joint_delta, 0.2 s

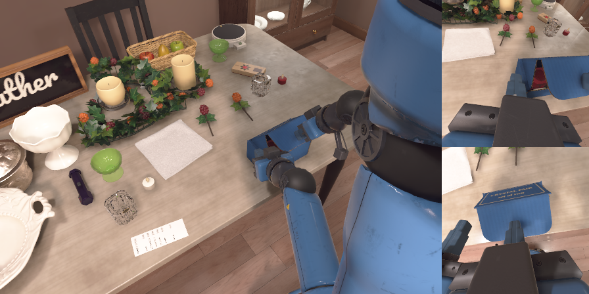R joints -36 -3 116 -14 -83 24, 465 0 165, 54 10 -83, 18 -98 0, 0. L joints -20 -23 114 -24 -35 27, 468 127 132, 86 -7 -50, -10 -100 -2, 0. Torso joints 720. Base. Camera -10 425 787, 62 -24 -74, -39 -92 -3

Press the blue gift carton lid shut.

R495483485483560515500 L582517520745467208500 B500500500
